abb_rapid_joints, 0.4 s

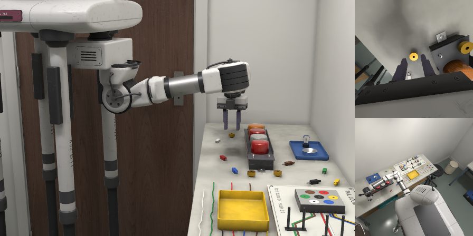R joints -2 101 -92 106 -80 85 17, 518 399 904, 1 -1 -100, 100 1 1, 36. Torso joints 606. Base. Camera 906 -1405 1389, -31 92 -24, 95 32 0
MoveAbsJ [-2.2,101.1,-92.3,106.3,-80.5,85.5,17.3], vmax, fine, tool0;
g_MoveTo 36.4;
Set_torso [605.9];
Set_base [0.0,0.0,0.0];

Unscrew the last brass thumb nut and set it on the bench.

MoveAbsJ [-1.8,105.9,-88.9,101.9,-74.6,88.5,31.7], vmax, fine, tool0;
